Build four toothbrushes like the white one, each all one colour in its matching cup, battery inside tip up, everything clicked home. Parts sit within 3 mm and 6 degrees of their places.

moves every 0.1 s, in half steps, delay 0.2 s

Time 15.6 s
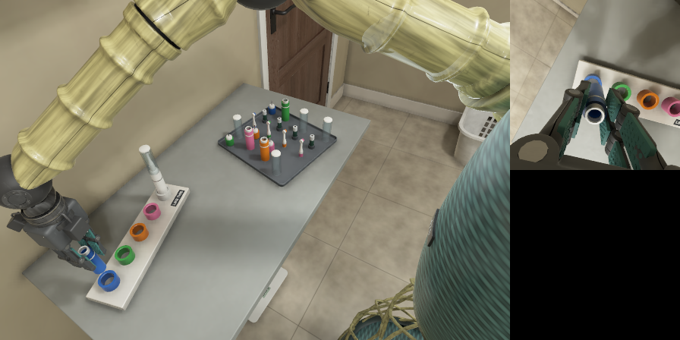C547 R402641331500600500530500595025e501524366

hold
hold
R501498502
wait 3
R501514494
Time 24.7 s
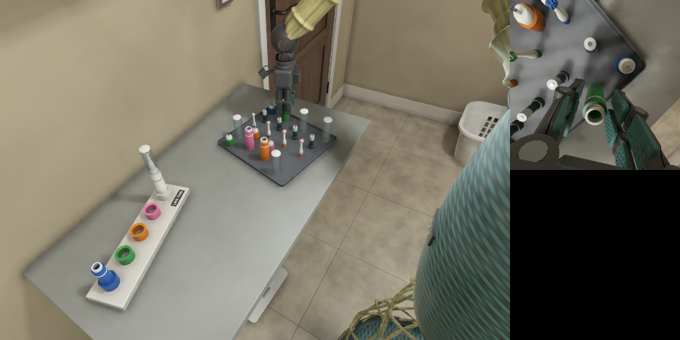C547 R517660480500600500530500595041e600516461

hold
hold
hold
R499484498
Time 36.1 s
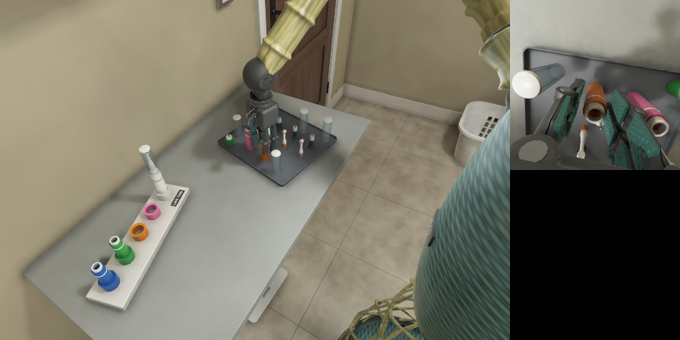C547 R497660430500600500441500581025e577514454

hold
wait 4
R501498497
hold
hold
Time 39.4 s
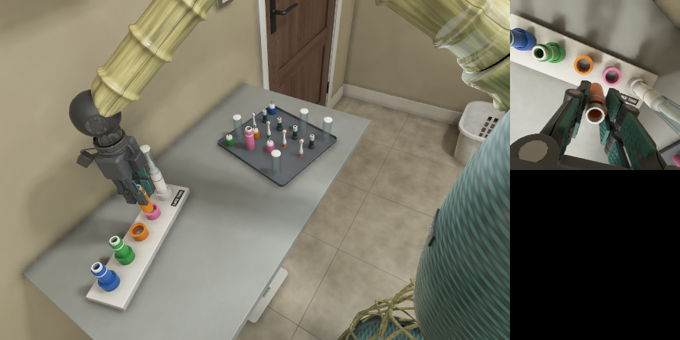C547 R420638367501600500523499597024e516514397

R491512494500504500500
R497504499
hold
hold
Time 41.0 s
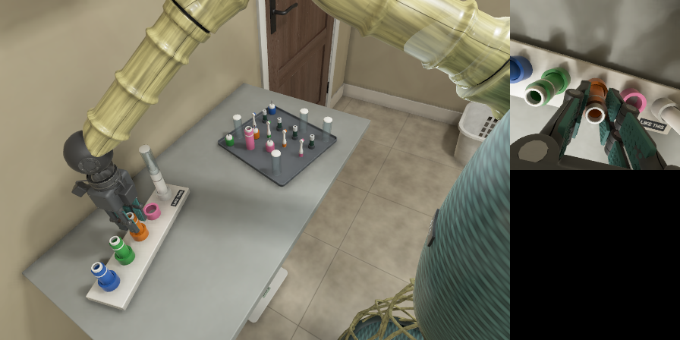C547 R413656361500600500531500595024e506527390

R502504499500500500517
hold
hold
R499498498
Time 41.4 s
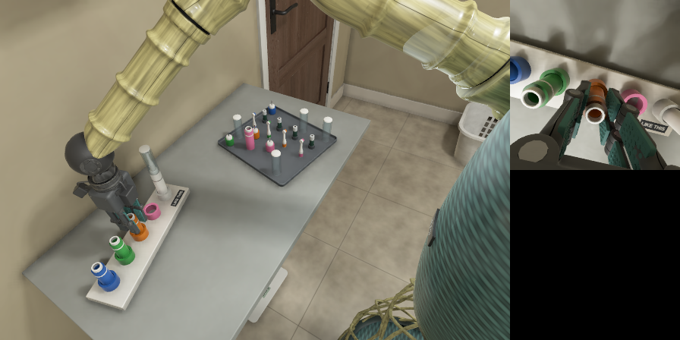C547 R413656361500600500531500595025e506527390

hold
hold
R500500500
hold
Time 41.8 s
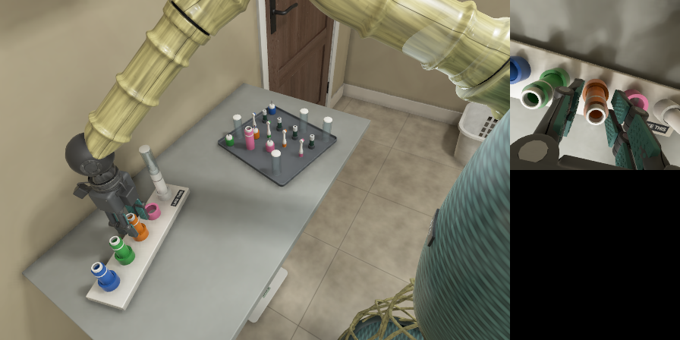C547 R413657361500600500531500595041e506527390

hold
R500484500
R500466500
R500436500
R502412499e528454506
R502396499e533448508
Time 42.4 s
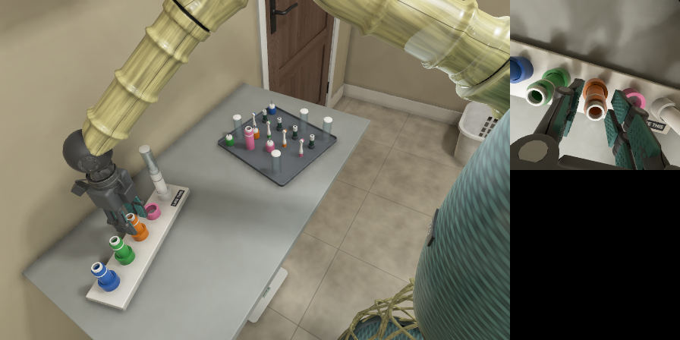C547 R413654361500600500531500595041e507525390

R501392502e534446505
R501394502e533448503
R505402504
R521426522
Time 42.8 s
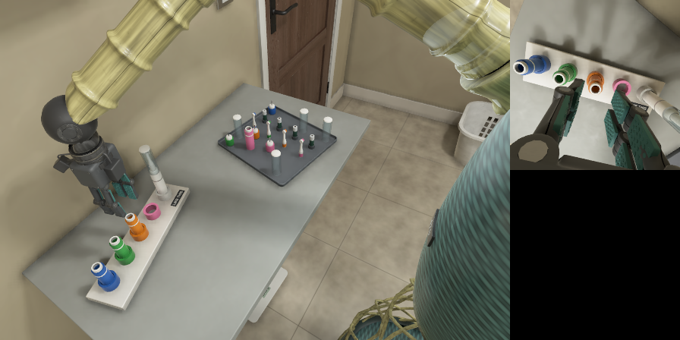C547 R413633362500600500531500595041e513514391

R539450544
R556478564
R567498578e558472563
R571514581e556482569
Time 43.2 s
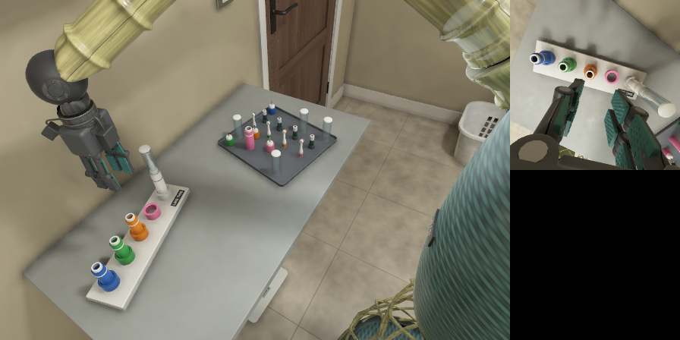C547 R417616366500600500531500595041e522504394

R573522580
R571526581
R570526579
R570528579e553496559
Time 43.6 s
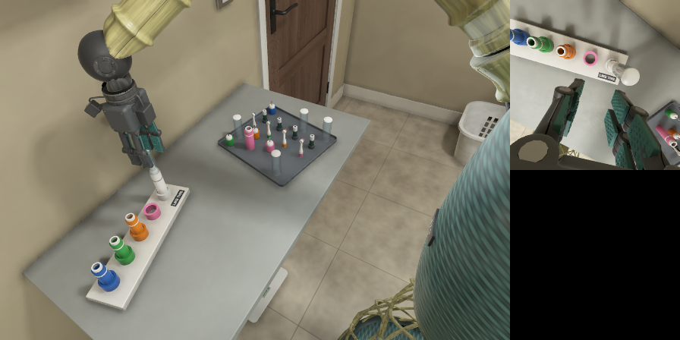C547 R432618384500600500531500595041e534499408

R570526579500500500500
R571528581
R572526578
R571526576e555504551
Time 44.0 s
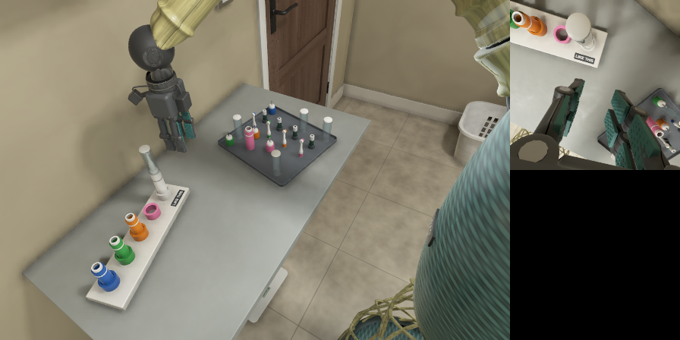C547 R447624401500600500531500595041e546497420

R570526579e556508552
R569528582e555510551
R570530579
R568532576
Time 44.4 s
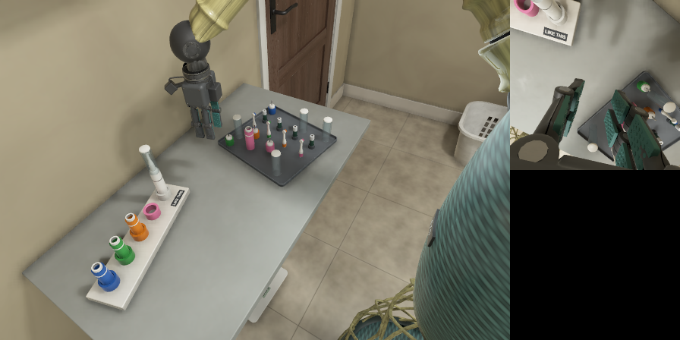C547 R463630418499600500531500595041e558498431

R567536574e552516543
R561542568
R554548561
R533544538
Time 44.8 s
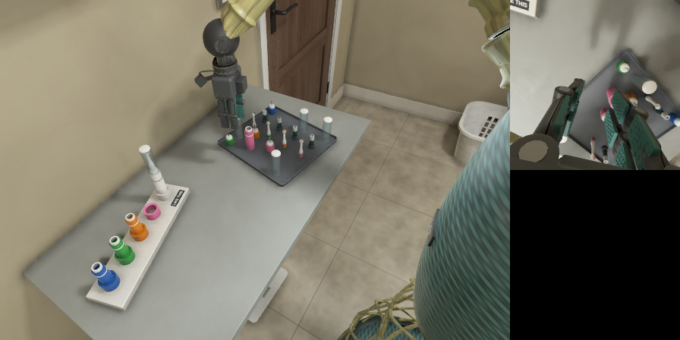C547 R478637435499600500531500595041e570500441

R515534517
R504516502
hold
hold
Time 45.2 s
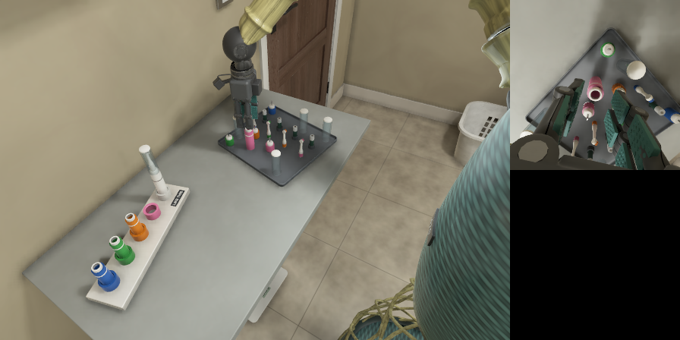C547 R486646445500600500531500595041e573505446

R500500500
hold
hold
R499518498
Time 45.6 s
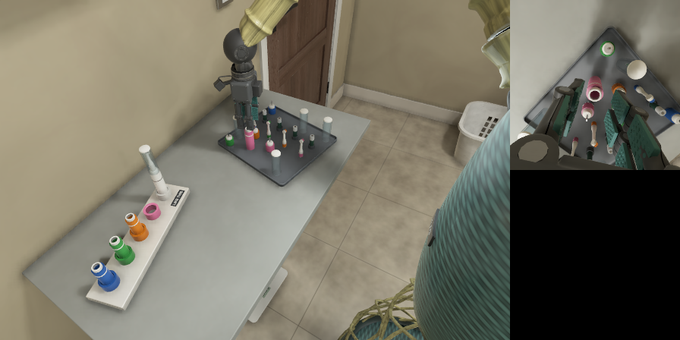C547 R486647445500600500531500595041e573505446

R499538498e482522509
R499554498
R498556501
R499540498
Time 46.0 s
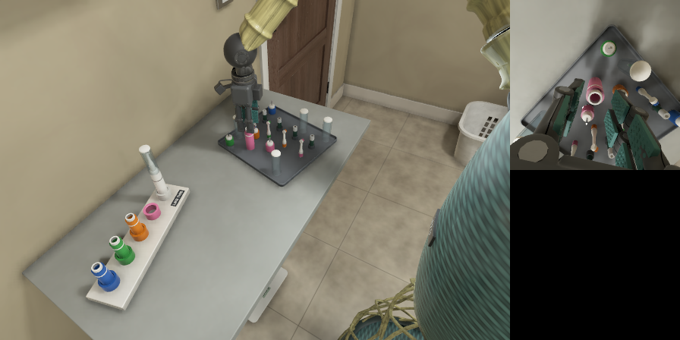C547 R486651444500600500531500595041e571507446

R501520497
hold
hold
R500500500500500500460
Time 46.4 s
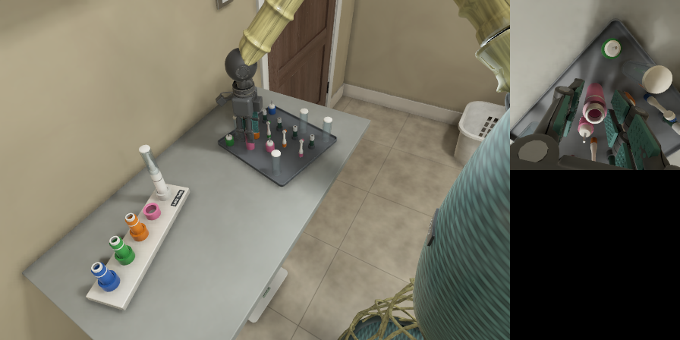C547 R485660444500600500531500595041e566511447

hold
hold
hold
hold
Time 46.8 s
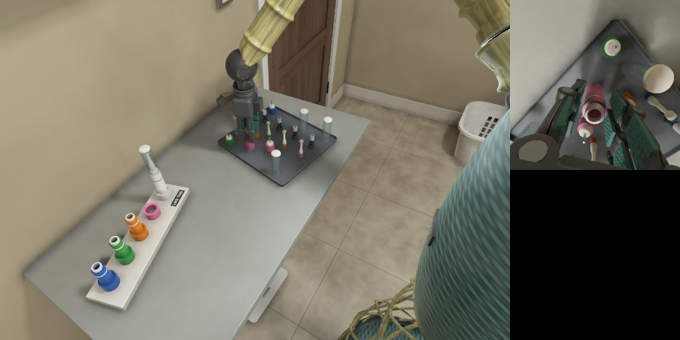C547 R486660445500600500531500595027e566511447

hold
R499484498
R499464498
R496436493e533472496
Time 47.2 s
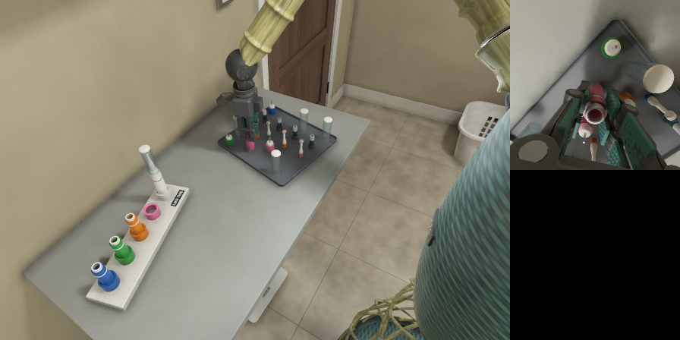C547 R486660445500600500531500595024e566511447

R489416486
R472410470
R453416454
R440428441e477474467
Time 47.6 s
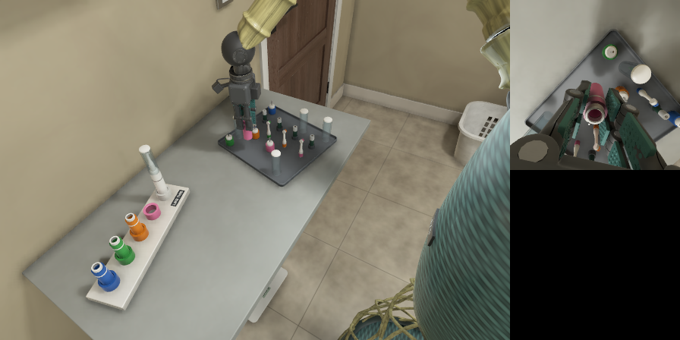C547 R484645443499600500531500595024e571505446

R434436435
R433444433
R429448431
R427450428e454490460
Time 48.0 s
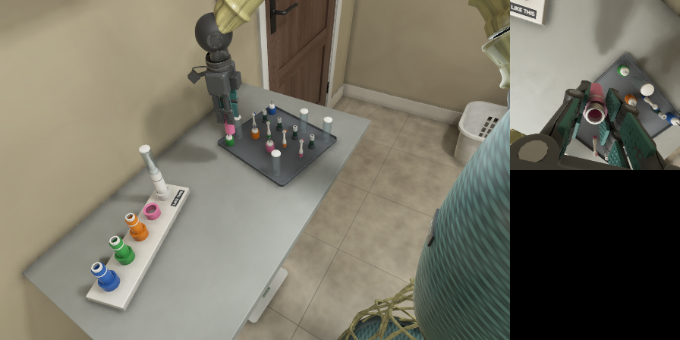C547 R471630430500600500531500595024e567499438

R427452428e454494460
R429452431e454494456
R431452430e454494453
R430450428e454494453
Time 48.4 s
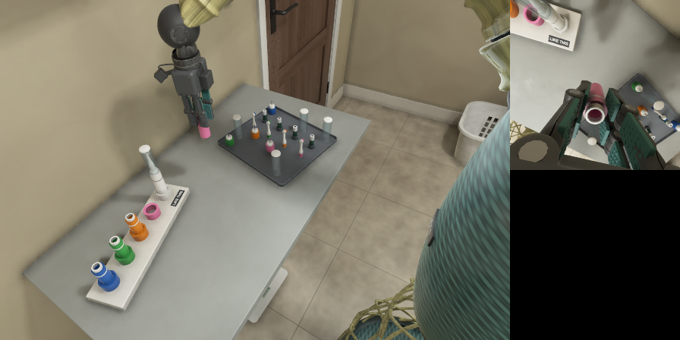C547 R455620415500600500531500595024e557496428

R429452427e453498451
R427454428e451500451
R428460429e450504449
R428476429e445512449
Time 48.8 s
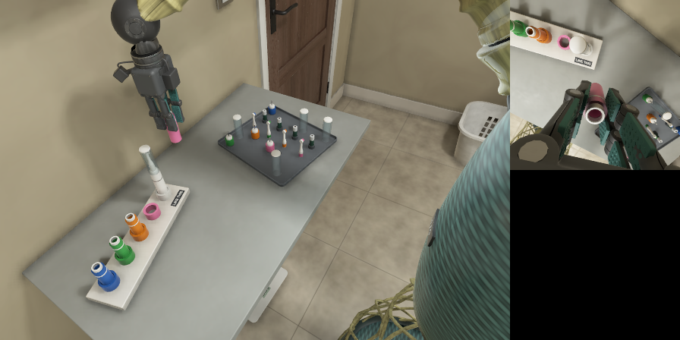C547 R440609399500600500531500595024e547494417

R433504433e440526452
R441542442
R454576456
R468596471
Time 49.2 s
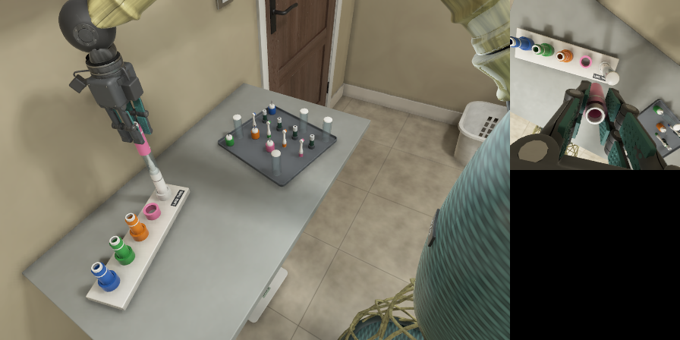C547 R425607384500600500531500595024e535497407

R480606482e453554492
R489604490e460554499
R495598496e467548499
R499572498e476534499
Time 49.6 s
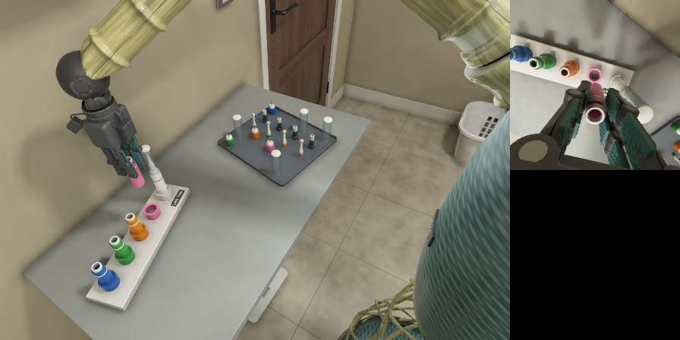C547 R418630378500600500531500595024e520511401

R502546499e486522500
R502520499e494510501
hold
hold
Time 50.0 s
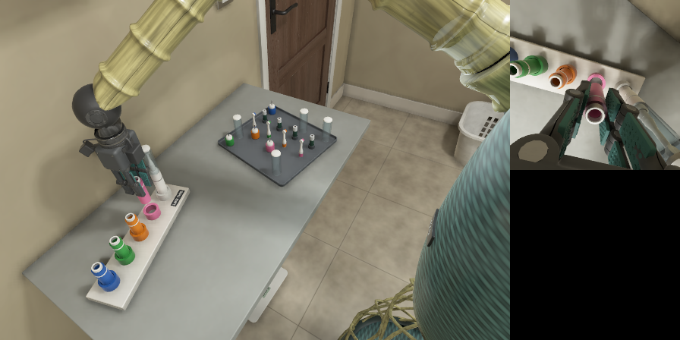C547 R418641377500600500531500595024e517516401

hold
R498512501
R499528503
R499540503
R498540501
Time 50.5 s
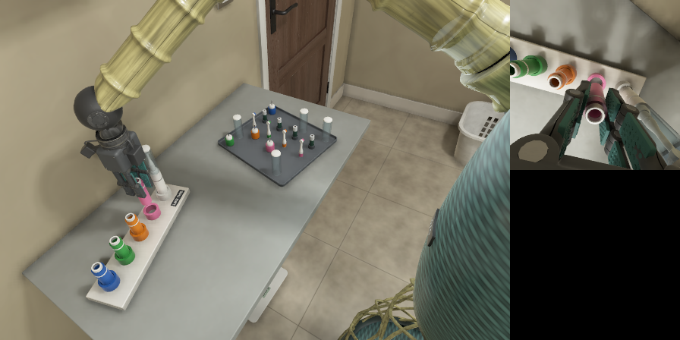C547 R418642377500600500531500595024e516517401

R499532498
R500524500
R500524500
R499530498
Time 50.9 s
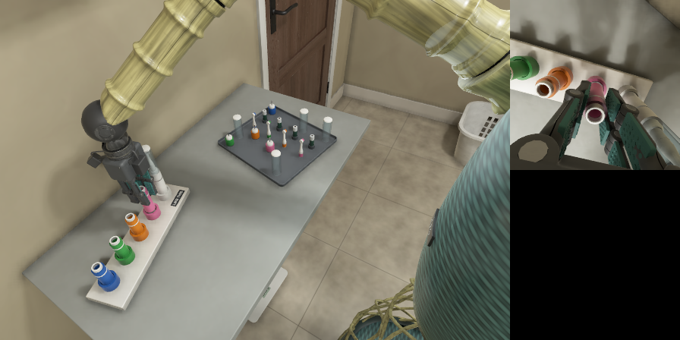C547 R418651378500600500531500595024e513522401

R500526500
R500516500
hold
hold
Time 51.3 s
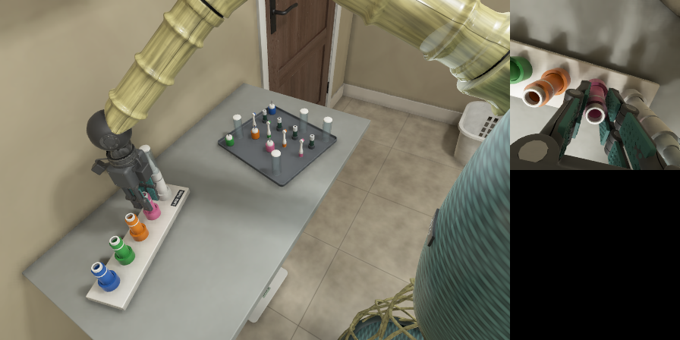C547 R418656378500600500531500595024e511525400

R500504500500500500517
hold
hold
hold
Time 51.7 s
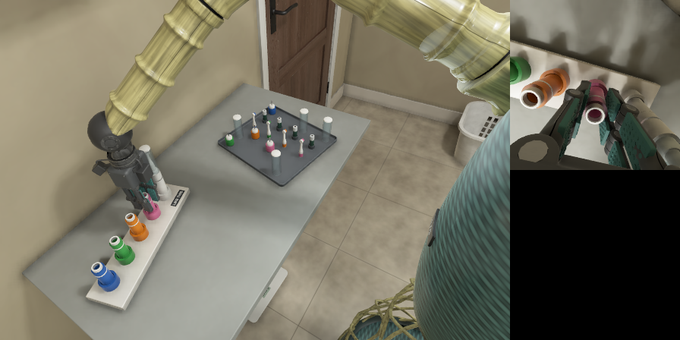C547 R418657378500600500531500595025e511525400

hold
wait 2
R500484500e506494506
R500464500e511484507
R502434499e519466505
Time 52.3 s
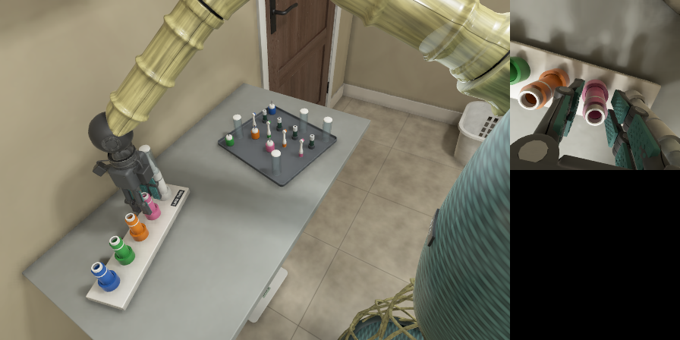C547 R418657378500600500531500595041e511525400

R502412496e527454502
R501394497
R502390499
R505398504499498498500
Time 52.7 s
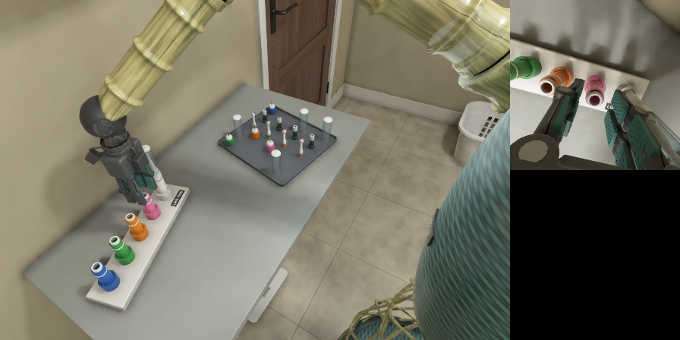C547 R418644378499600500531500595041e515518401

R516412511499494498500e537458515
R538436528499488498500e549460533
R563460545500482500483e561462549
R582484557500476500500e568470561
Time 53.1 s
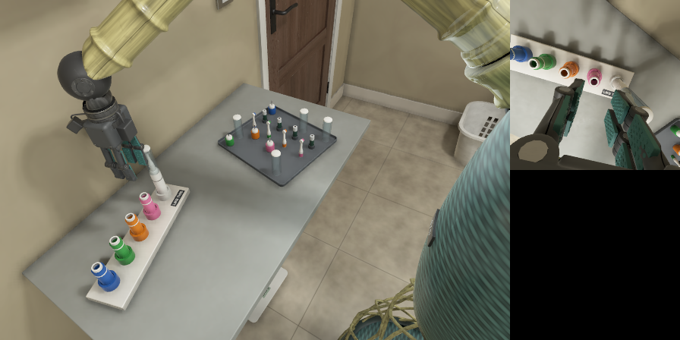C547 R419623379500600500529500596041e523507402

R588500563500474500500e572478566
R589514565499474498500e568486568
R590520562501472497500e568492568
R590522562502472499500e569496566
